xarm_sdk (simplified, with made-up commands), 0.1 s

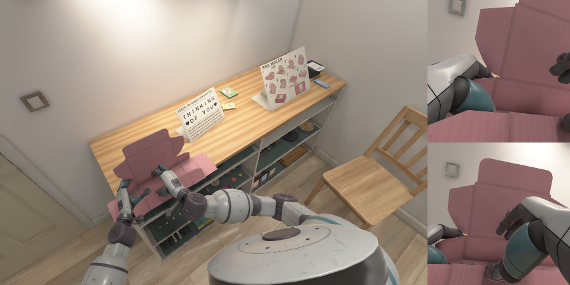R 731 38 942, 65 32 -69, 76 -27 59, 63, tips 23 20 154, 30 103 155, 6 103 155. L 808 111 873, 46 -72 -52, -86 -21 -47, 57, tips 37 -25 152, 29 -101 154, 6 -103 154. Base. Camera 137 139 1839, 54 -38 -75, -59 -81 -1
right.set_servo_cartesian([730.7, 38.0, 942.0, 139.7, -24.5, 90.1])
right.set_gripper_position(448)
right.move_thumb(23.1, 19.9, 153.6)
right.move_index(30.1, 103.0, 155.1)
right.move_middle(6.2, 102.9, 154.6)
left.set_servo_cartesian([807.8, 110.5, 872.9, -137.7, -45.7, -109.5])
left.set_gripper_position(407)
left.move_thumb(36.7, -24.6, 152.2)
left.move_index(29.0, -100.9, 154.1)
left.move_middle(5.7, -103.2, 154.2)
base.move(0.0, 0.0, 0.0)

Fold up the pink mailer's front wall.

right.set_servo_cartesian([715.3, 18.4, 965.0, 135.8, -20.6, 89.8])
right.set_gripper_position(604)
right.move_thumb(21.7, 4.9, 153.6)
right.move_index(30.1, 112.1, 155.0)
right.move_middle(6.2, 113.0, 154.6)
left.set_servo_cartesian([809.5, 110.6, 859.7, -139.1, -45.3, -108.0])
left.set_gripper_position(499)
left.move_thumb(21.3, -10.7, 153.2)
left.move_index(29.3, -99.5, 154.2)
left.move_middle(5.7, -103.4, 154.2)
